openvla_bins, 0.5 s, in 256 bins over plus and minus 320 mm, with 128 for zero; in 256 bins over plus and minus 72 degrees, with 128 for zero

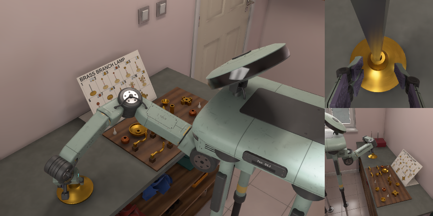R -357 297 1289, -6 40 91, 99 -5 9, 58. Base. Camera 1903, 2 -81 -59

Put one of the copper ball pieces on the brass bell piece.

158 124 115 119 131 129 123 128 128 128
